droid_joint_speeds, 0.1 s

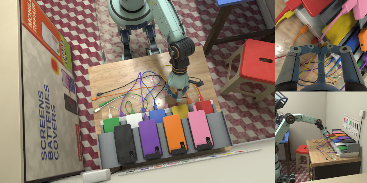R joints -16 15 81 -25 44 95, 642 102 83, 52 -11 -85, 31 -90 30, 1, tips 0 -10 133, 7 3 131, -6 4 133. Torso joints 60. Base. Camera 867 -41 1054, -28 -2 -96, 17 98 -7

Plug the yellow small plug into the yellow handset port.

[0.00, 0.03, -0.04, 0.01, 0.01, -0.01, 1.00, 0.000, 0.000, 0.000, 0.000, 0.000, 0.000, 0.000, 0.000, 0.000, 0.000, 0.000, 0.000, 0.00]
